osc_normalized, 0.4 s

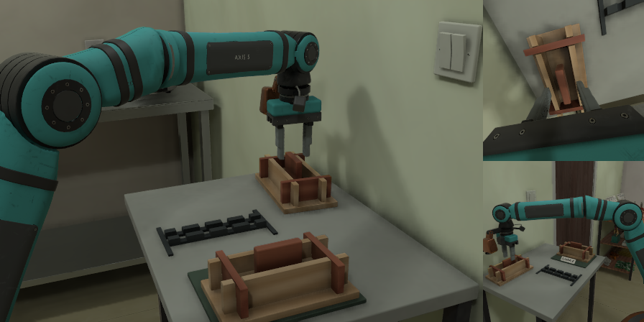R 726 509 98, 0 1 -100, -100 -10 0, 50. Camera 448 -537 473, 14 93 -34, 99 -16 -3

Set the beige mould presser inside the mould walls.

[-0.124, -0.093, 0.367, 0.000, 0.000, 0.000, 0.10]
